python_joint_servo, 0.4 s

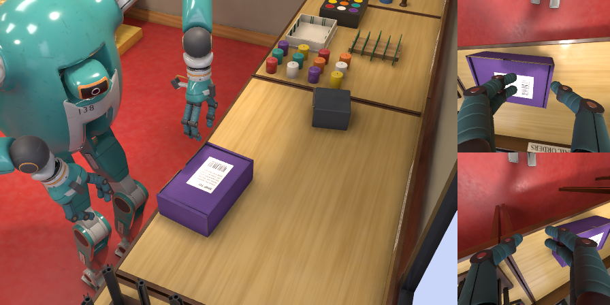R joints 62 92 -49 123 104 -63 -47, 403 -255 124, 11 37 -92, -5 93 37, 35, tips 0 -27 146, 12 26 147, -12 26 147. L joints 146 44 -136 108 -46 37 150, 463 75 157, 11 -14 -98, -8 99 -14, 54, tips 0 36 146, 12 -35 147, -12 -35 147. Torso joints 459. Base. Camera 1057 -641 933, -42 60 -68, 82 57 -1
right.servo_j([1.085, 1.612, -0.856, 2.148, 1.817, -1.101, -0.819])
right.gripper.move(0.035)
right.move_thumb(0.000, -0.027, 0.146)
right.move_index(0.012, 0.026, 0.147)
right.move_middle(-0.012, 0.026, 0.147)
left.servo_j([2.555, 0.765, -2.370, 1.883, -0.806, 0.644, 2.612])
left.gripper.move(0.054)
left.move_thumb(0.000, 0.036, 0.146)
left.move_index(0.012, -0.035, 0.147)
left.move_middle(-0.012, -0.035, 0.147)
torso.move(0.459)
base.move(0.000, 0.000, 0.000)

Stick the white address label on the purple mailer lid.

right.servo_j([1.087, 1.617, -0.853, 2.149, 1.821, -1.101, -0.820])
right.move_thumb(0.000, -0.027, 0.145)
right.move_index(0.012, 0.026, 0.146)
right.move_middle(-0.012, 0.026, 0.146)
left.servo_j([2.680, 1.026, -2.433, 2.156, -0.995, 0.573, 2.702])
left.move_thumb(0.000, 0.037, 0.145)
torso.move(0.458)
